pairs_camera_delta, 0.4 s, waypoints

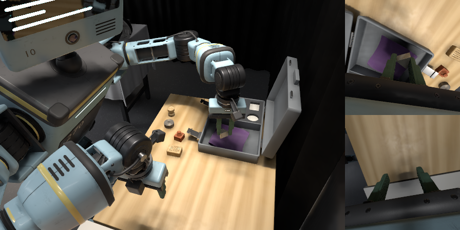R -59 191 610, 12 64 75, 95 16 -29, 61. L 178 54 816, 7 78 62, -99 -1 12, 27. Base. Camera 667, -7 -77 -63

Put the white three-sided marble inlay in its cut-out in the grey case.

R: position x=+0 y=+0 z=+0 rotation rx=-0.1 ry=-0.1 rz=-0.1 | L: position x=+21 y=-92 z=+116 rotation rx=+0.7 ry=+7.7 rz=+6.2 grip=-5 | base forward=+0 left=+0 turn_left=+0.0
